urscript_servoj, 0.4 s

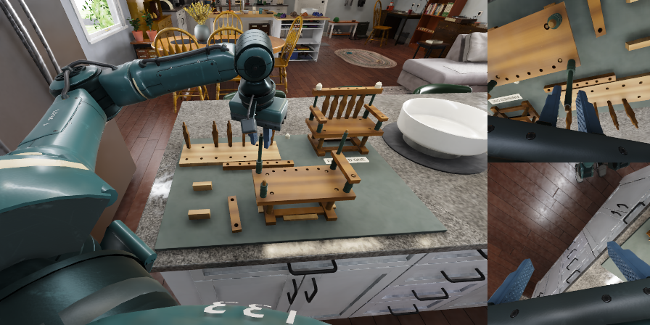R joints 155 63 -117 103 -55 115 -139, 337 -333 407, 0 0 -100, 0 100 0, 110. L joints 91 59 -78 114 82 -95 64, 460 261 209, 26 4 -97, -18 98 0, 23. Torso joints 484. Base. Head 36 41. Camera 98 50 501, 61 44 -65, 59 -81 0
servoj([2.7048, 1.0955, -2.0405, 1.7956, -0.9567, 2.0041, -2.4236]) # right
rq_move(0) # right
servoj([1.5885, 1.0285, -1.3561, 1.9963, 1.4349, -1.6621, 1.1207]) # left
rq_move(201) # left
set_torso([0.484])
set_base([0.000, 0.000, 0.0000])
set_head([0.6265, 0.7138])

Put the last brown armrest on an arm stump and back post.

servoj([2.7051, 1.0946, -2.0401, 1.7939, -0.9562, 2.0052, -2.4241]) # right
servoj([1.6927, 0.9929, -1.3717, 2.0289, 1.4567, -1.7901, 1.2600]) # left
rq_move(159) # left
